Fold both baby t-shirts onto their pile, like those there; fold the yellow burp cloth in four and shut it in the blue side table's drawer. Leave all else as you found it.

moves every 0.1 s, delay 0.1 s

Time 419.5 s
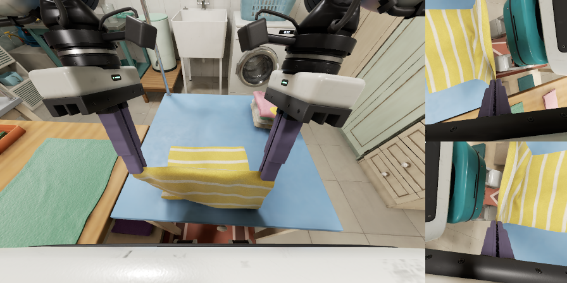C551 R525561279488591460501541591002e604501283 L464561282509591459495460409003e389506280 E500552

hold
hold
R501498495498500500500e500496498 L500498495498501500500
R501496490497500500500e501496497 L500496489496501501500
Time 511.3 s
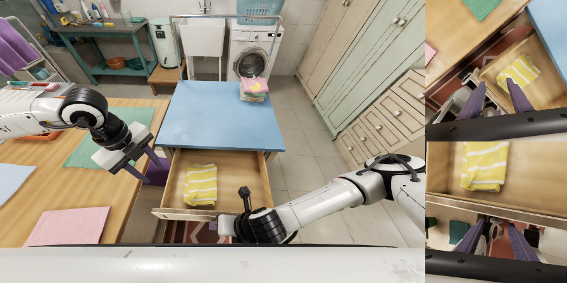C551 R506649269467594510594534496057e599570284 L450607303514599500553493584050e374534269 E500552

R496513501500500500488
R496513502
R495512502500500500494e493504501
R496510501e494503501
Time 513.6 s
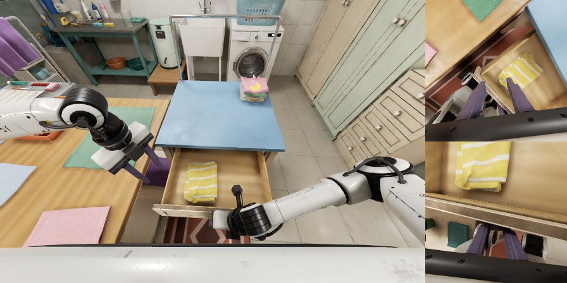C551 R503658275466594510594534496032e595573284 L450607303514599500553493584050e374534269 E500552

R503500535506502499500e500493505
R503500539507503499500e500493505
R503500542507503499500e500494504
R503500543507503499500e499494504
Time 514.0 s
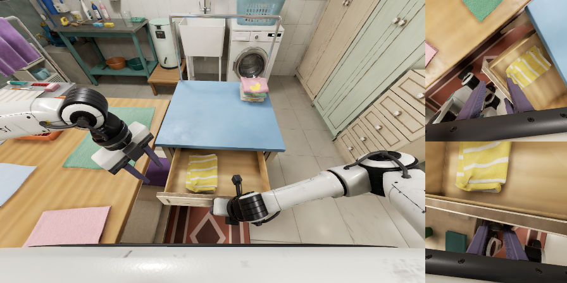C551 R503658287467593517594534496032e595570286 L450607303514599500553493584050e374534269 E500552

R503500543508503499500e499495504
R503499542508503499500e498496504
R503499542507503500500e497496504
R503499543507503500500e497496504
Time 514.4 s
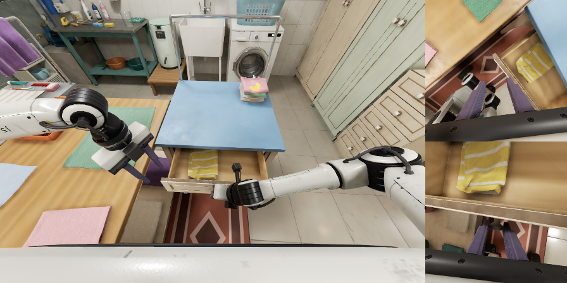C551 R504658302468591526594534496032e595568288 L450608303514599500553493584050e374534269 E500552

R503499543507503499500e496497504
R503499542507503499500e495498504
R503499541508503499500e495498504
R503499539507503500500e494498504
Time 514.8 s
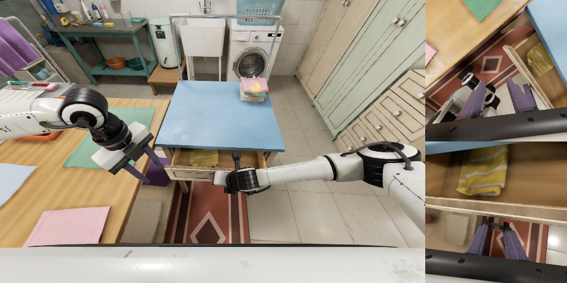C551 R505658318469589534594534496032e593566290 L450607303514599500553493584050e374534269 E500552

R503499537506503500500
R503499535506503500500
R503499533506503499500
R503499530505502499500
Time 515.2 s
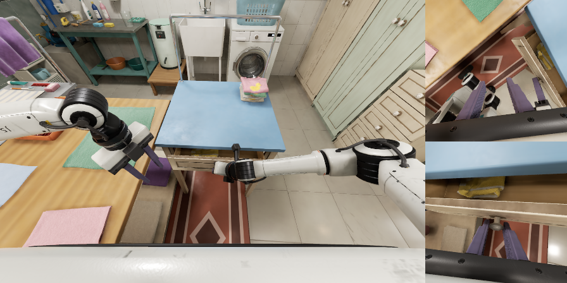C551 R505658331470586541594534496032e591566291 L450607303514599500553493584050e374534269 E500552

R503499528505502500500e494499504
R503499525505502500500
R502499523504502499500
R502498521504502499500
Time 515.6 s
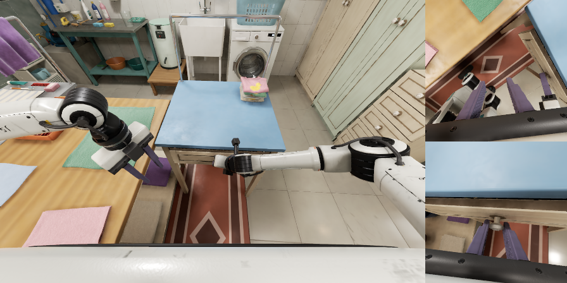C551 R506658341471584546594534496032e589565292 L450607303514599500553493584050e374534269 E500552

R502498519
R502498517503502500500
R502498515
R502498514503501500500
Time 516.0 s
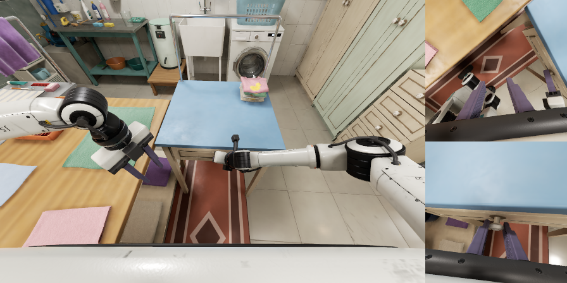C551 R506658346472582549594534496032e587566293 L450607303514599500553493584050e374534269 E500552

R502498513
R502498513503501500500
R502498512
R502498510
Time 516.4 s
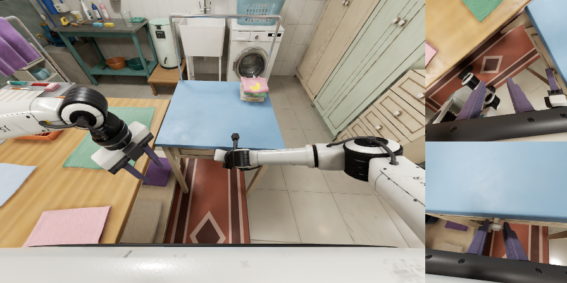C551 R506658349472582551594534496032e587566293 L450607303514599500553493584050e374534269 E500552

hold
hold
R501498505501501500500
R501498503501501500528
R501499502
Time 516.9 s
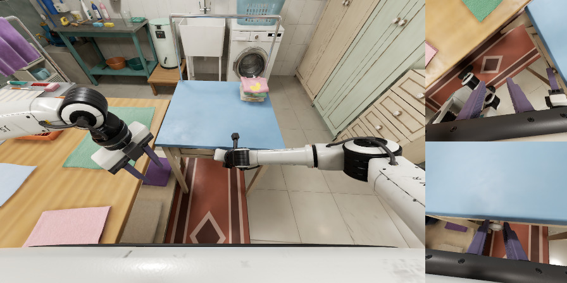C551 R506658350472581551594534496032e586566293 L450607303514599500553493584050e374534269 E500552

R502497501500501500529 L500500500500500500504
R502492495500500500500e505493501
R504486491 L500500500500500500508
R505483489
